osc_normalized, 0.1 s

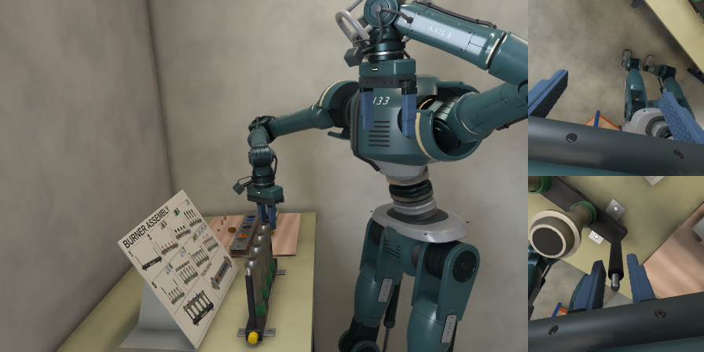R 342 -207 137, -2 0 -100, 35 -94 -1, 27. L 290 308 475, 1 0 -100, 0 -100 0, 110. Base. Camera 842 1045 615, -36 -90 -24, -92 39 -8

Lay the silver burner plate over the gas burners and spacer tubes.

[0.002, -0.006, 0.090, 0.000, 0.000, 0.000, 0.50, 0.000, 0.000, 0.000, 0.000, 0.000, 0.000, -1.00, 0.000, 0.000, 0.000]
